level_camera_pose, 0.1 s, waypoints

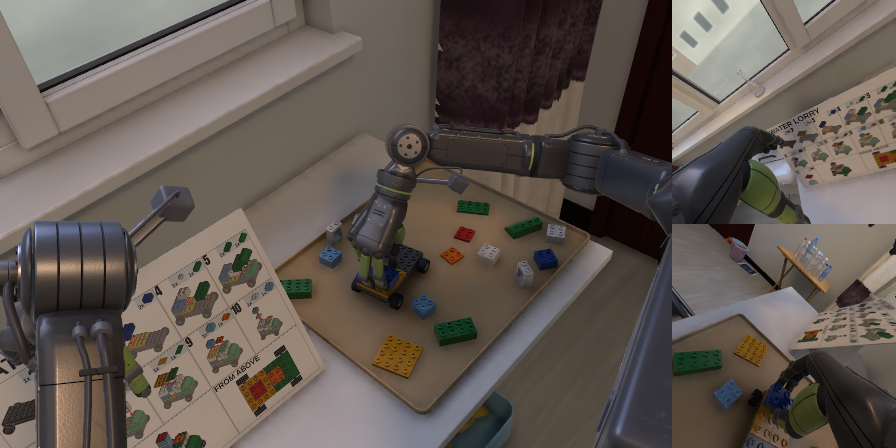R 13 756 691, 0 100 -1, -58 0 -81, 25, tips 14 25 124, 23 65 126, 5 65 125, -10 43 56, -22 42 51. L -277 469 339, 0 100 0, 84 0 -54, 96, tips 15 12 123, 21 -106 124, 4 -106 125, -13 -107 122, -28 -104 102. Base. Camera 835, -6 67 74, 100 9 0
R503689423500600499442500419025t500500500i500500500m500500500r500500500l500500500 L431617335500600500584500446096t500500500i500500500m500500500r500500500l500500500 B500500500

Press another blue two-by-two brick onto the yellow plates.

R503691423501600499442500418011t503536486i498480492m500484493l501499500 L430617335 B500499500
